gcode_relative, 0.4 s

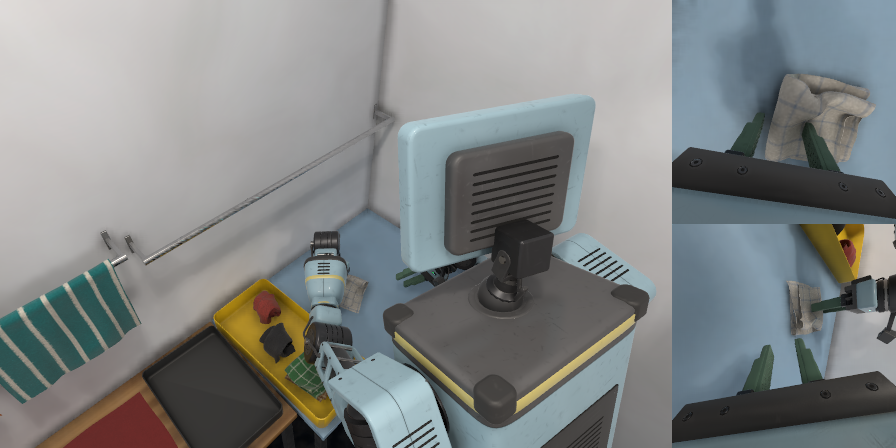R 444 -157 84, 45 59 -67, 42 53 74, 30. L 582 13 26, 3 -13 -99, -86 -51 4, 52. Base. Camera -122 456 1099, 60 -39 -70, -52 -85 2

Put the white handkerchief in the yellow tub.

T2 G91 G1 X0.3 Y0.1 Z-8.3
